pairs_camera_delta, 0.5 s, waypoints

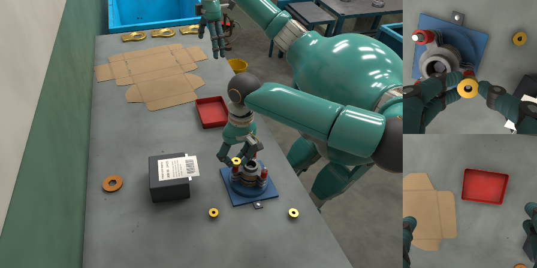R 28 -302 945, 1 72 70, 39 64 -66, 126, tips 0 -75 146, 12 74 147, -12 74 147. L 94 73 775, 1 72 69, -89 32 -32, 16, tips 0 17 144, 12 -16 146, -12 -17 146. Base. Camera 715, -1 -72 -70

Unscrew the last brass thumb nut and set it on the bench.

R: position x=+0 y=+0 z=+0 | L: position x=+4 y=-1 z=-1 rotation rx=-0.7 ry=-49.2 rz=-47.1 grip=-14 thumb thumb_x=+0 thumb_y=-6 thumb_z=-2 index index_x=+0 index_y=+4 index_z=-1 middle middle_x=+0 middle_y=+4 middle_z=-1 | base forward=+0 left=+0 turn_left=+0.0
